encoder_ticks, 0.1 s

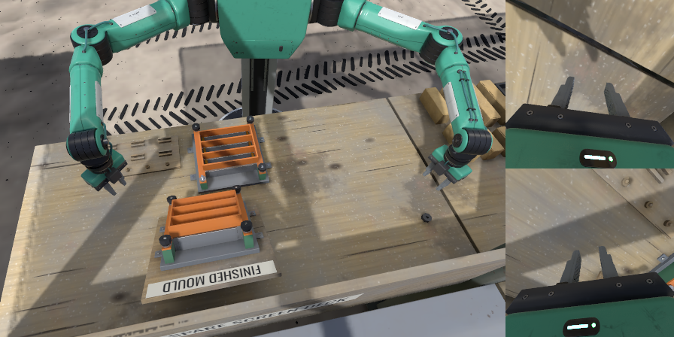R joints 97 48 -101 63 -83 86 -41, 720 -456 117, 0 0 -100, -83 56 0, 31. L joints 90 59 -97 65 93 -83 -58, 665 568 62, 0 -1 -100, 90 44 0, 52. Torso joints 598. Base. Camera 1188 -58 953, -54 2 -84, 1 100 1
3150,2591,896,2767,1104,3028,1584,31,3068,2722,948,2786,3107,1102,1384,52,598,0,0,2048

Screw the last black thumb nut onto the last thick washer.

3151,2591,896,2767,1104,3029,1583,31,3080,2717,926,2765,3116,1105,1389,52,597,0,0,2048
